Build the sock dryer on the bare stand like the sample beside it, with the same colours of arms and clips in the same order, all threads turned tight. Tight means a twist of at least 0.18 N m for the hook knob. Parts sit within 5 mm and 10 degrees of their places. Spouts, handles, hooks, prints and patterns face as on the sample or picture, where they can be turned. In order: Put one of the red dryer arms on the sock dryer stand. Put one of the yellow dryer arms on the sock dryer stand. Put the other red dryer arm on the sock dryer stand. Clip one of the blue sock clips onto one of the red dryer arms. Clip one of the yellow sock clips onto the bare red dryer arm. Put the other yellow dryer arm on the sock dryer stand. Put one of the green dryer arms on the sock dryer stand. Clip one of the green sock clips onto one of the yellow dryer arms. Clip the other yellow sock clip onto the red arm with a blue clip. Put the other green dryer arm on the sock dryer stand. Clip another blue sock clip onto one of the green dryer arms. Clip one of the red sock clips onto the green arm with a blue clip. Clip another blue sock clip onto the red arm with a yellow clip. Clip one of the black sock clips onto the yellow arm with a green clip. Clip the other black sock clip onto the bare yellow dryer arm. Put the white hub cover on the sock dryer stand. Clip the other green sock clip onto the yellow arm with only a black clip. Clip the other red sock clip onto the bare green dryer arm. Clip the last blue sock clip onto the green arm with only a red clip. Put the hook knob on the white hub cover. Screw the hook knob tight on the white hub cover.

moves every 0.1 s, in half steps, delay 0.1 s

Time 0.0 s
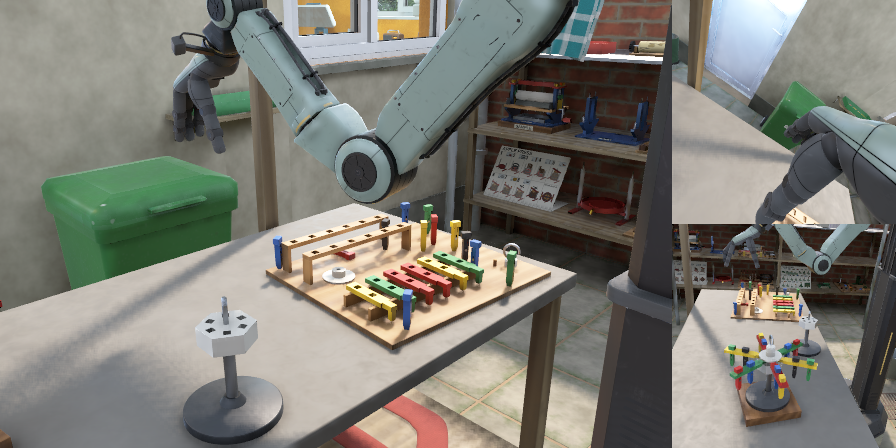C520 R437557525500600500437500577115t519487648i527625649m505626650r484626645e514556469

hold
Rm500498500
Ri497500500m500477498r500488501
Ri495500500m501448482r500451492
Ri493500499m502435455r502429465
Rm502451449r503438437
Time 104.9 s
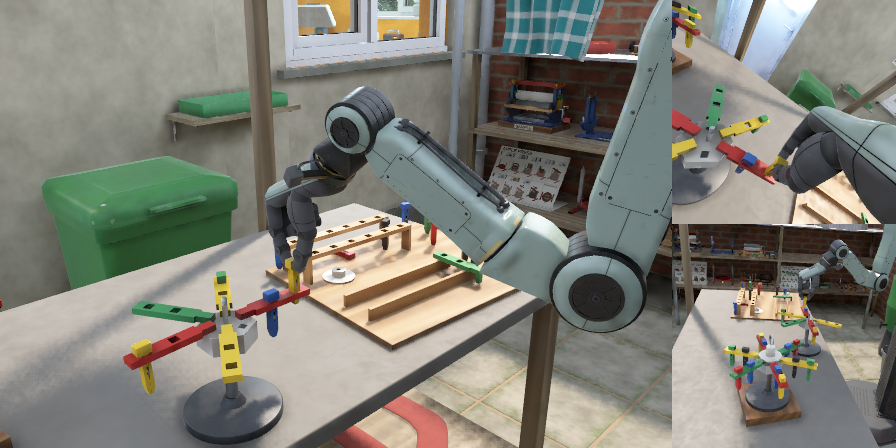C520 R482593464497600503437496577001t520543648i521571650m508554576r486552567e576577412

R502540499
R502530499t502514495i502486495
R500518500t501505499i501495499
R500510500t500499500i500501500
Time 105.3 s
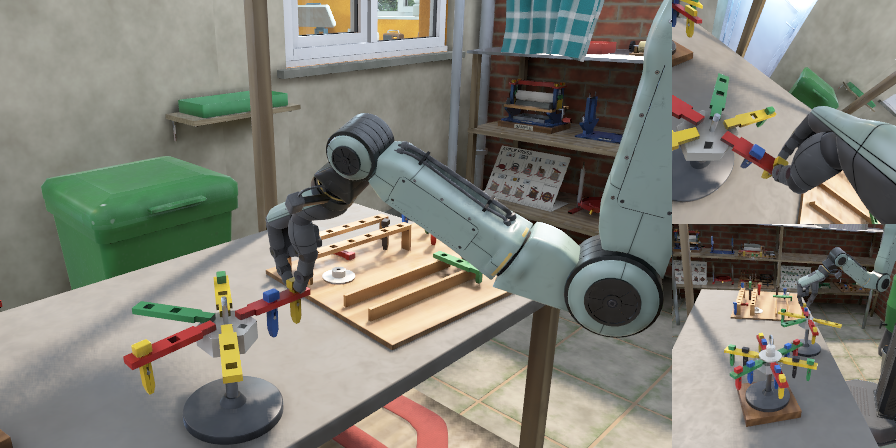C520 R482600464497600503437496577001t520542648i521571650m508554576r486552567e579577410

hold
Ri500501500
Rt501500500
Rt500497500i499503500
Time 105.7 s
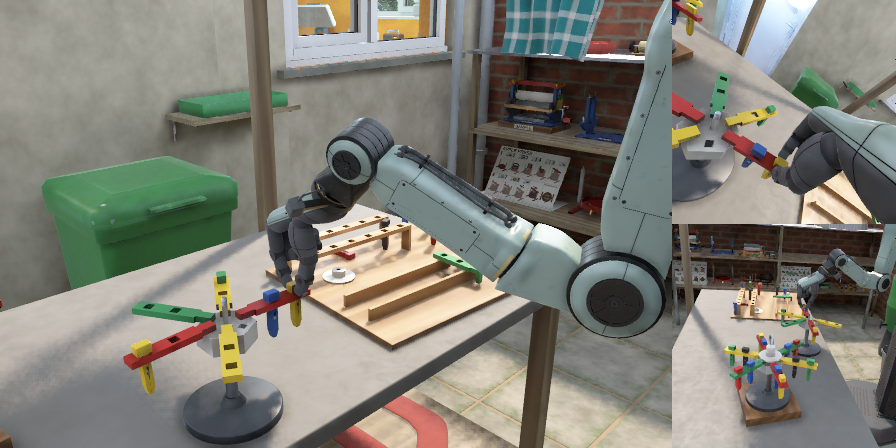C520 R482600464497600503437496577004t519540648i521573650m508554576r486552567e580578410

Rt500496500i499504500
Ri499503499
R501496502t500497500i500502500m500501504r500498505
R501484502m500498508r500497508
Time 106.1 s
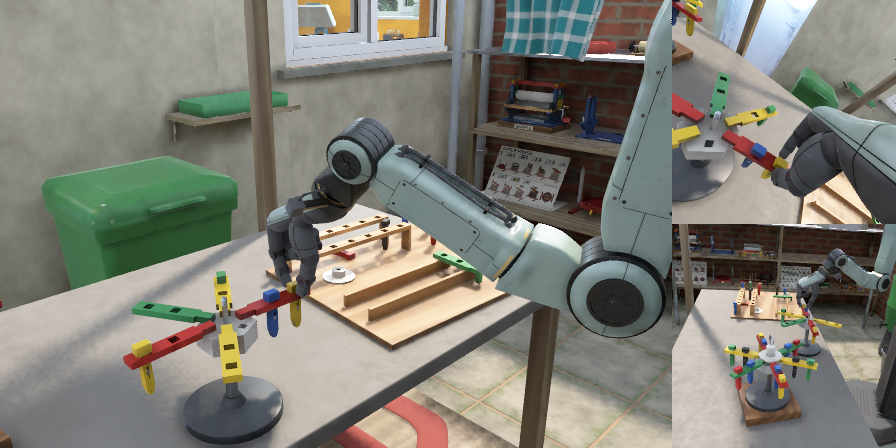C520 R482600464497600503437496577009t519537648i521576650m508554576r486552567e580578410

R508472506502504499500t500498500i500501500m500496508r500497508
R528466524500514497500m500499507r500499507
R546470542500524497500m500502505
R559486555500530497500m500502504r500500503
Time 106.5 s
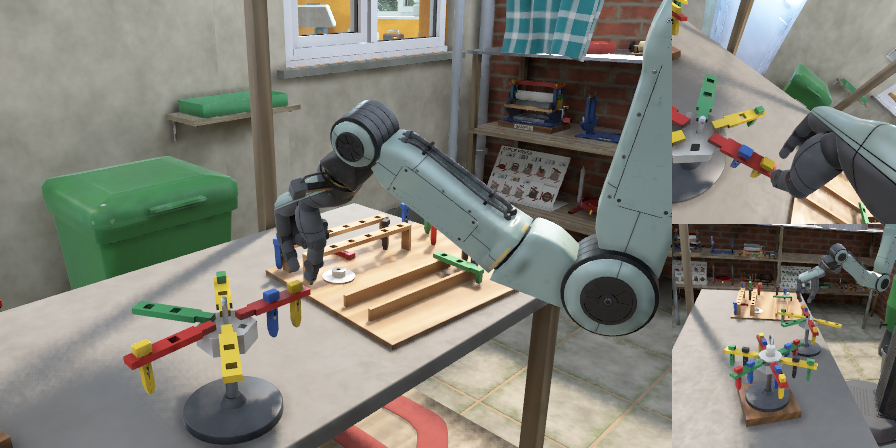C520 R487594468498600504442496582010t519535648i521577650m508552585r487549577e578577411

R567504561500534497500r500500502
R568514563502536496500m500500502
R568518563500536494500m500499502
R568520563500536494500
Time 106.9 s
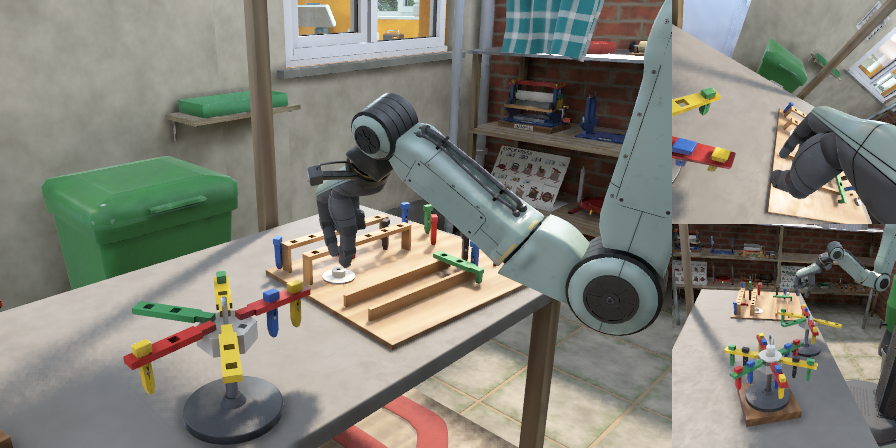C520 R502595481501600504465497594011t519535648i521577650m508553588r487549580e581578411

R568520563502536496500
R570520561502538496500
R570520564502538496500
R570520564500536494500
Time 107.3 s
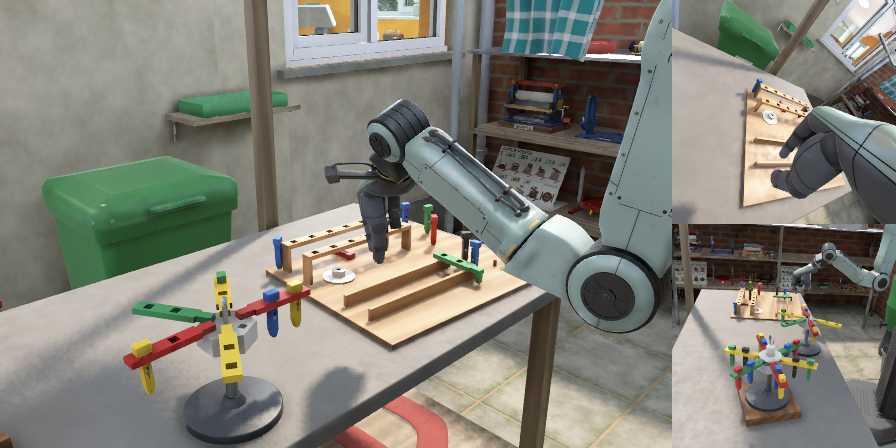C520 R518599494505600502493498600011t519535648i521577650m508552590r487549580e582578413

R568520563499536496500
R568520563499536496500
R567520564500536494500
R567518564500536494500
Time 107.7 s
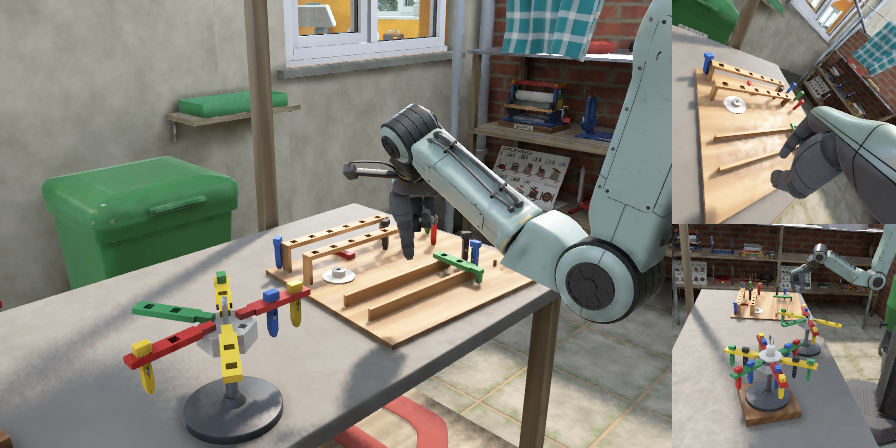C520 R535604510508600499524499597011t519535648i521577650m508552590r487549580e580577418

R570518564500536497500
R570520564500536497500
R570520564499536496500
R570520564499536496500
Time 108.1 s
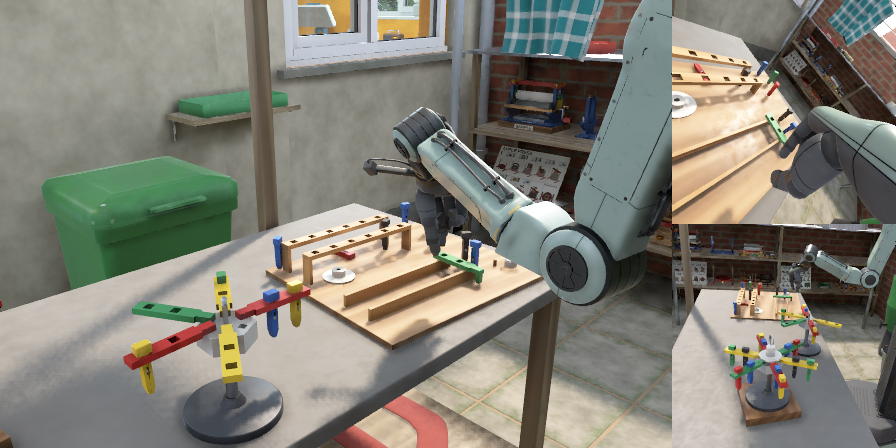C520 R549608522509600496547500588011t519535648i521577650m508552590r487549580e578576425

R568520565499536496500
R570524564499536496500
R567532561499534498500
R558544553499530498500
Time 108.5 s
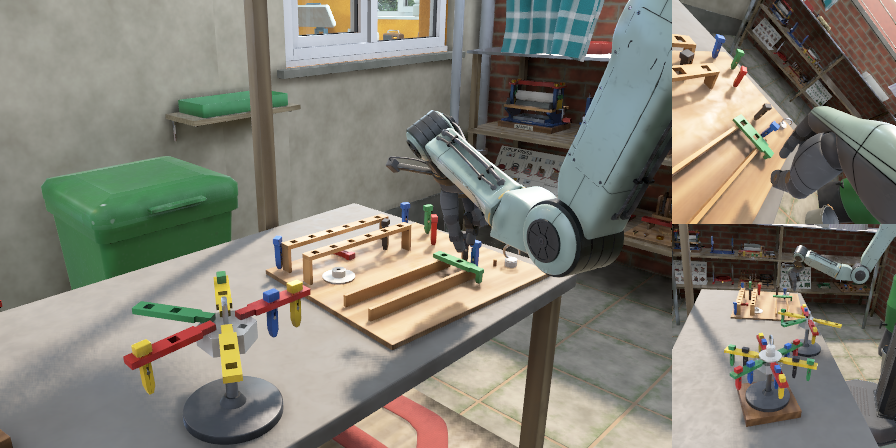C520 R567614537509599490571501570011t519535648i521577650m508552590r487549580e576571440

R545550541500524497500
R525542523502512499500
R508530509502504499500
R500516500
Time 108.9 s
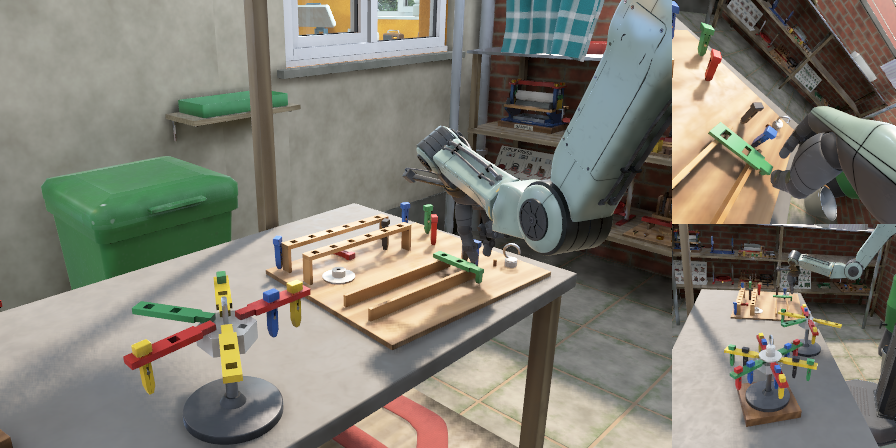C520 R573624543508599489579500561011t519535648i521577650m508552590r487549580e576568446

hold
hold
hold
hold
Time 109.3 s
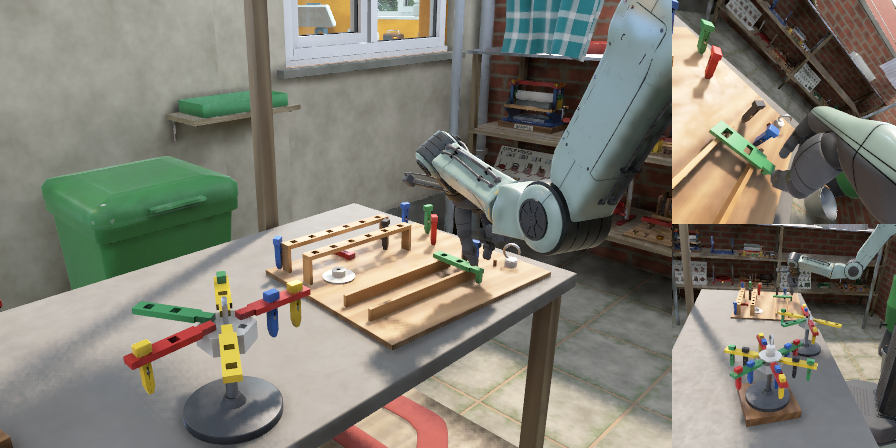C520 R573624543509599489579500561011t519535648i521577650m508552590r487549580e576569446

hold
hold
hold
R498500501
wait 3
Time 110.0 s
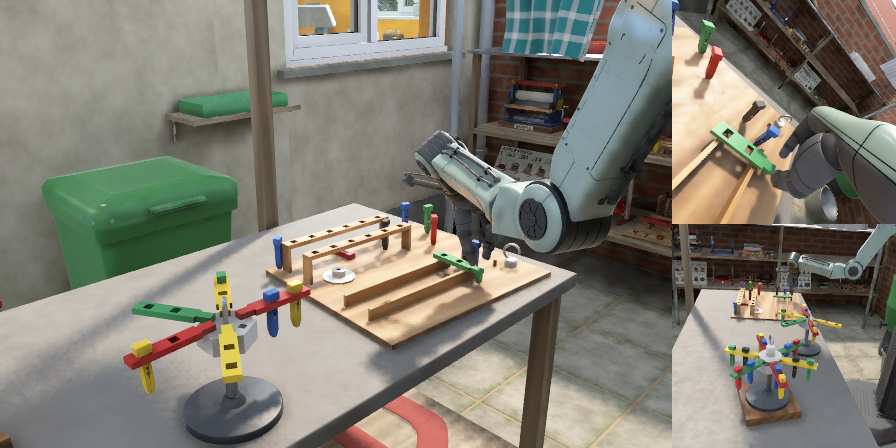C520 R573624543509599489579500561011t519535648i521577650m508552590r487549580e576568446

R500510500
R500520500
R500524500
R500524500t500501500
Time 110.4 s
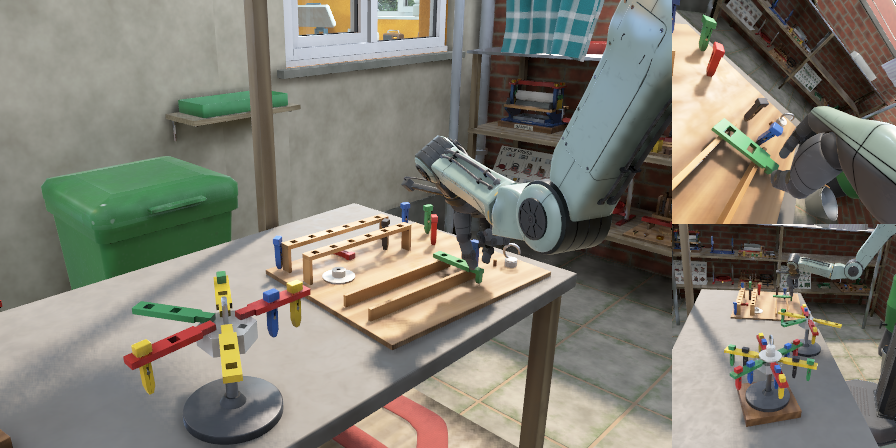C520 R573627543509599489579500561011t519535648i521577650m508552590r487549580e576568446

R500522500t500504500i500497500
R500518500
R500510500t500504500
Rt500503500i500497500
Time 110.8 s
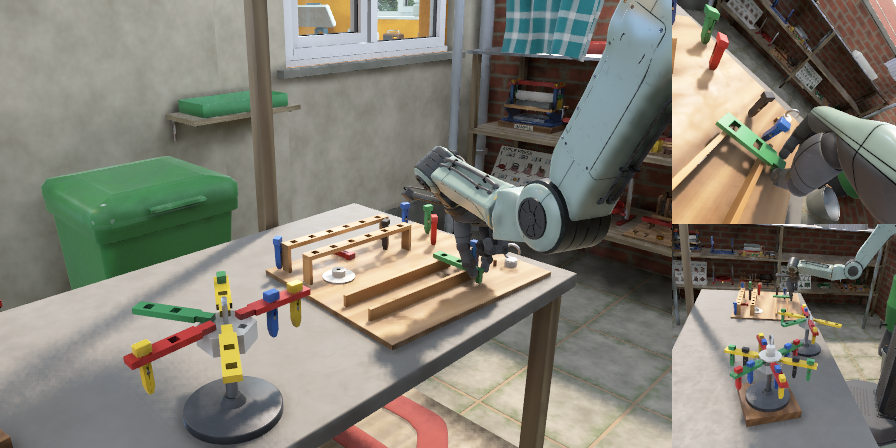C520 R573632543509599489579500561006t519538648i521575650m508552590r487549580e576568447

Rt500503500
Rt500503500i500497500
Rt500499500i500501500
Rt501506498i501494498m500500499r500500499
R500498500t501513496i502487496m500499496r500500496
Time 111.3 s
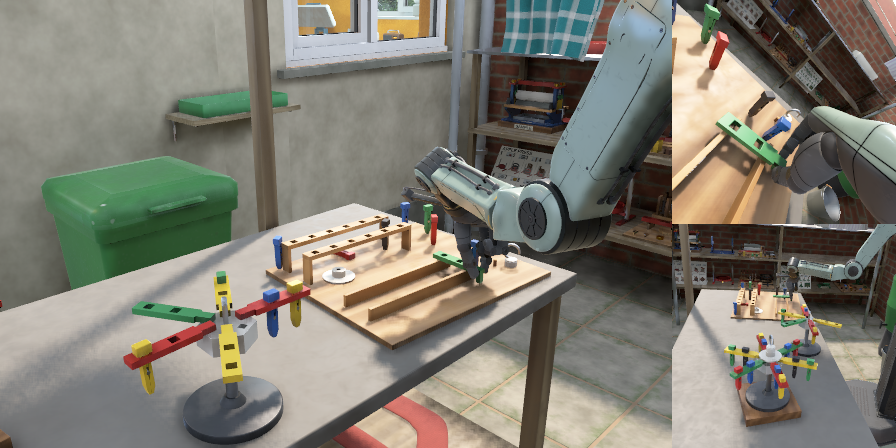C520 R573632543509599489579500561004t519540649i521574650m508552590r487549580e576568446

R500486500t502519494i503481494
R497468497500498500500i503483494m500500496r500500496
R488444492499488498500t502518494i503483494m500500496r500500497
R477428482499480498500i503483494m500500496r500500497
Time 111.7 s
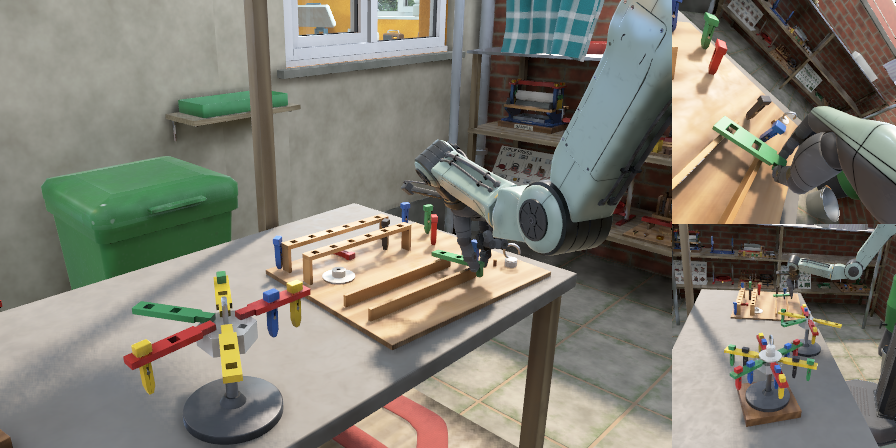C520 R572624542510599489576499564001t519542648i522571649m508552585r487549575e576569445

R467434476499472498500m500500496r500500497
R460448471497466497500t502518494m500500496r500501497
R457460468496464495500
R457470468497462497500m500500496r500501497
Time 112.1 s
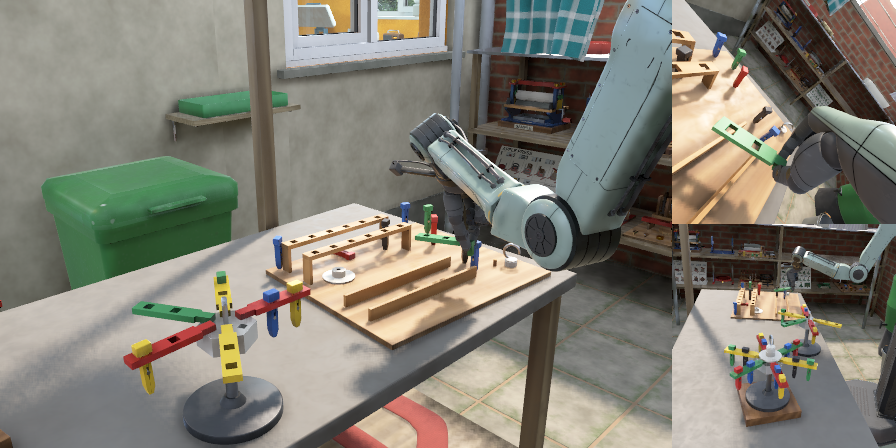C520 R564612536514599491559499581000t519542648i522571649m508552580r487550571e576572437

R457476468497462497500
R459480467497464497500m500501497r500501497
R457480468497464497500
R457482468499464498500
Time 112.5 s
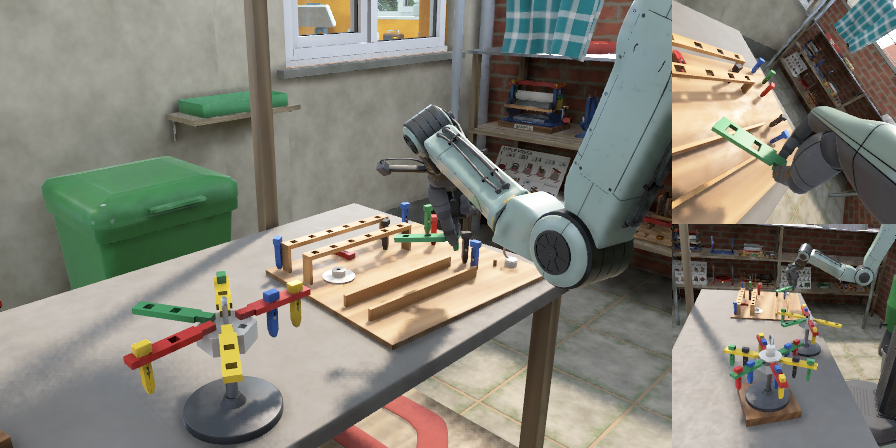C520 R555607530519598494536499593001t519542648i522571650m509553577r486550568e577574432

R459482467499464498500
R460482468499464498500
R459484467499462498500
R460484465499462498500
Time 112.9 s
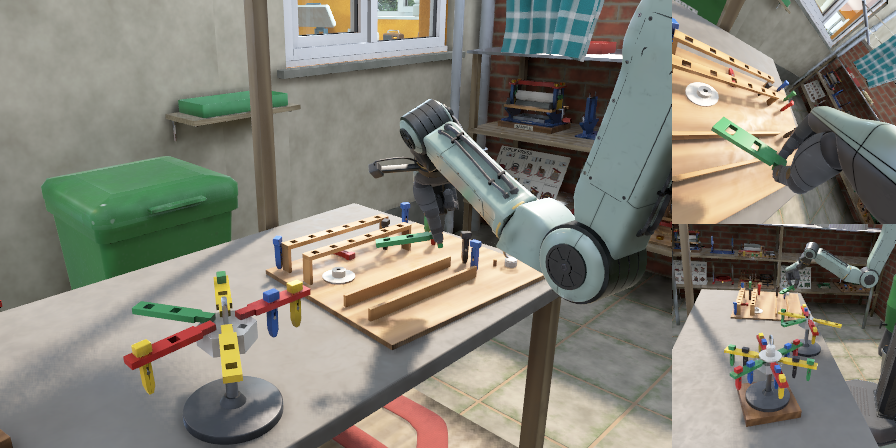C520 R546603523522598499508499600001t519542648i522571650m508553576r486551568e579576425

R460484465500464500500
R462484467500464500500
R460484465500464500500
R462486464500464500500
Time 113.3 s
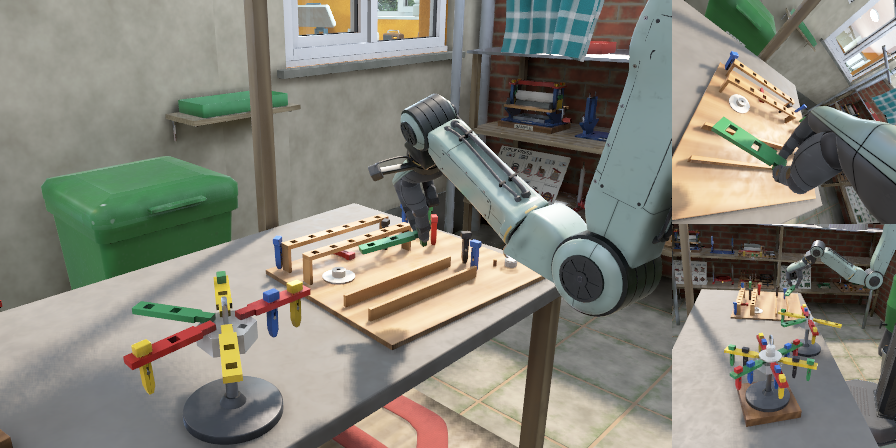C520 R537600516522597506479499598001t519542648i522571650m508553576r486551568e581577420

R463486466500464500500
R463486466500462500500
R463488466500462500500
R463488463500464500500
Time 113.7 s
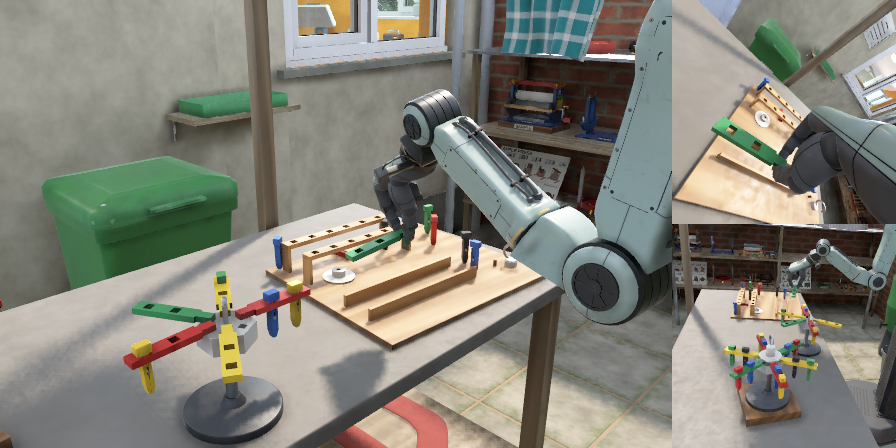C520 R528596508520597513452498588001t519542648i522571650m508553576r486551568e583577416

R463488463500464500500t504518494m500501500r500501500
R465488464498464501500
R465490464498464501500
R465490464498462501500
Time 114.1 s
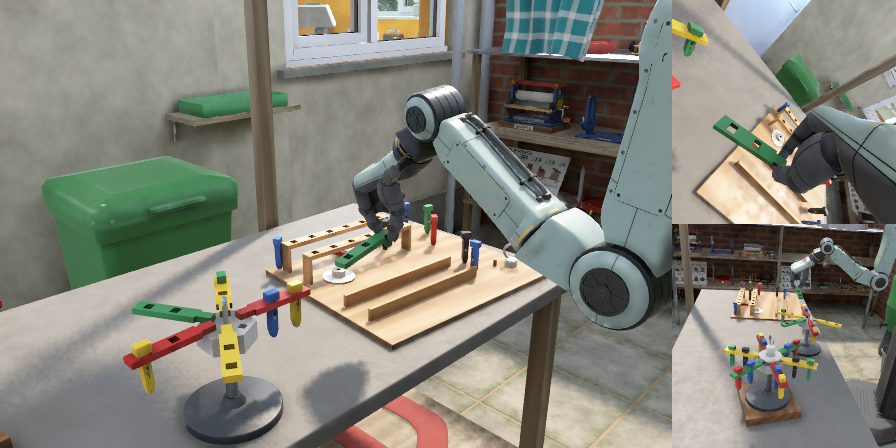C520 R520594500516597519429498571001t520542648i522571650m509554576r486552568e584578414

R465490464498462501500
R466490463498464501500
R466492463497464503500
R466492463497464503500
